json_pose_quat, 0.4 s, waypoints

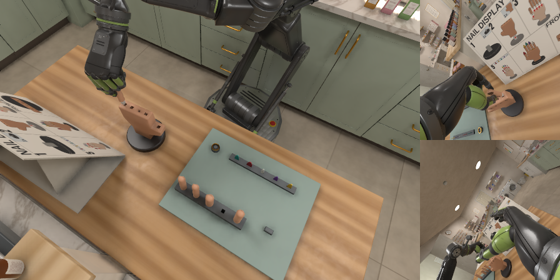R 522 -300 341, 32 93 17, 94 -33 5, 96, tips 15 -12 123, 21 106 124, 4 106 125, -13 107 122, -28 104 102. L 680 37 201, -5 7 -100, -95 -31 2, 3, tips 15 -34 124, 16 -59 125, 7 -45 62, -10 -42 56, -22 -41 51. Base. Camera 806 459 643, -36 -33 -87, -69 72 1
{"right": {"position": [0.522, -0.300, 0.341], "rotation": [0.429, -0.514, -0.386, -0.635], "gripper": 0.096, "thumb": [0.015, -0.012, 0.123], "index": [0.021, 0.106, 0.124], "middle": [0.004, 0.106, 0.125], "ring": [-0.013, 0.107, 0.122], "little": [-0.028, 0.104, 0.102]}, "left": {"position": [0.680, 0.037, 0.201], "rotation": [0.013, -0.810, 0.585, 0.038], "gripper": 0.003, "thumb": [0.015, -0.034, 0.124], "index": [0.016, -0.059, 0.125], "middle": [0.007, -0.045, 0.062], "ring": [-0.010, -0.042, 0.056], "little": [-0.022, -0.041, 0.051]}, "base": [0.000, 0.000, 0.000]}

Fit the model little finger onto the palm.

{"left": {"position": [0.680, 0.038, 0.194], "rotation": [0.013, -0.810, 0.586, 0.038], "gripper": 0.000, "thumb": [0.017, -0.047, 0.120], "index": [0.019, -0.045, 0.120], "ring": [-0.011, -0.042, 0.056], "little": [-0.021, -0.041, 0.051]}}
